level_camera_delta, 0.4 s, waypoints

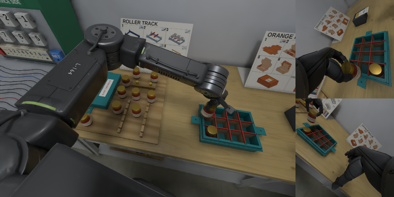R 506 340 41, 0 100 0, 14 0 99, 81, tips 13 -10 103, 18 89 104, 3 90 105, -11 90 102, -24 88 86. L 250 420 291, -1 100 0, -82 -1 -57, 33, tips 12 -14 104, 20 -60 105, 5 -61 105, -8 -36 47, -18 -34 43. Base. Head 23 52. Camera 583, 0 79 61, 100 0 0

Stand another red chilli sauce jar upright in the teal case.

R500500500 L530524492500502499485t502478495i499511498m500510497r500500501l500500500 B500500500
